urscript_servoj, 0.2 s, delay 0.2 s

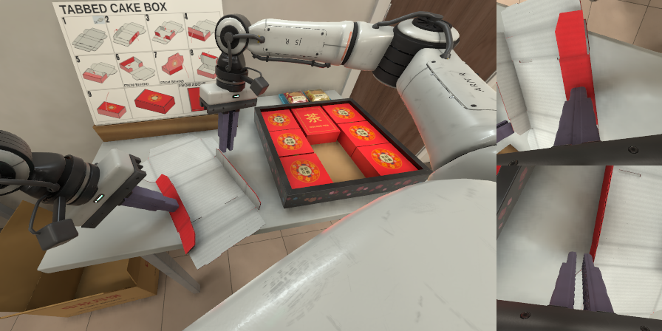R joints 100 44 -96 91 -75 85 -136, 499 -192 47, -1 17 -98, -4 98 17, 10. L joints 94 37 -96 113 -81 56 -104, 409 -5 26, 3 -51 -86, -4 86 -51, 0. Torso joints 228. Base. Head -32 48. Camera 137 -41 396, 57 -35 -74, -53 -85 0
servoj([1.7452, 0.7689, -1.6671, 1.5927, -1.3160, 1.4758, -2.3732]) # right
rq_move(235) # right
servoj([1.6483, 0.6445, -1.6744, 1.9695, -1.4124, 0.9719, -1.8187]) # left
rq_move(255) # left
set_torso([0.228])
set_base([0.000, 0.000, 0.0000])
set_head([-0.5531, 0.8388])

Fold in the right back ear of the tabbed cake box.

servoj([1.7233, 0.7501, -1.6775, 1.5647, -1.3418, 1.4589, -2.3858]) # right
servoj([1.6473, 0.6377, -1.6808, 1.9644, -1.4164, 0.9768, -1.8157]) # left
set_base([0.000, 0.000, 0.0004])
set_head([-0.5511, 0.8385])
